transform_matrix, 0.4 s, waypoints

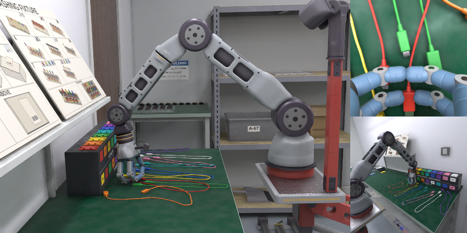R 833 -19 0, -17 7 -98, 33 94 1, 0, tips 18 -9 126, 18 4 125, -18 13 129, -18 -14 129. Base. Camera 656 1373 476, 2 -99 -17, -100 -1 -2
matrix: -0.927 0.333 -0.173 0.833 0.326 0.943 0.068 -0.019 0.186 0.007 -0.983 0.000; gripper: 0.000; thumb: 0.018 -0.009 0.126; index: 0.018 0.004 0.125; middle: -0.018 0.013 0.129; ring: -0.018 -0.014 0.129
base: 0.000 0.000 0.000

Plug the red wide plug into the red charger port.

matrix: -0.970 0.236 -0.060 0.863 0.235 0.972 0.020 -0.025 0.063 0.005 -0.998 -0.001; gripper: 0.010; thumb: 0.018 -0.013 0.131; index: 0.018 0.013 0.131; middle: -0.018 0.011 0.131; ring: -0.018 -0.012 0.132
